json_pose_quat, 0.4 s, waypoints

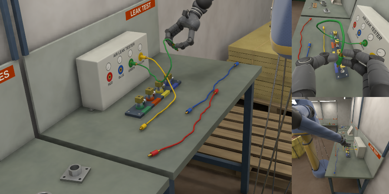R 609 -392 213, 42 65 -64, 88 -45 12, 8, tips 0 -16 158, 15 14 159, -15 13 160. Base. Camera 141 1365 852, 30 -85 -44, -95 -30 -7
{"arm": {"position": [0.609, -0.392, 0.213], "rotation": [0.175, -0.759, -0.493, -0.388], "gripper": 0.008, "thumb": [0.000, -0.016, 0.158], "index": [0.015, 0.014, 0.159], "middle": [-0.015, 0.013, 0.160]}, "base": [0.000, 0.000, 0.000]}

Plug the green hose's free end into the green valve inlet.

{"arm": {"position": [0.653, -0.261, 0.217], "rotation": [0.140, -0.751, -0.333, -0.553], "gripper": 0.000, "thumb": [0.000, -0.005, 0.151], "index": [0.015, 0.006, 0.155], "middle": [-0.015, 0.003, 0.155]}}
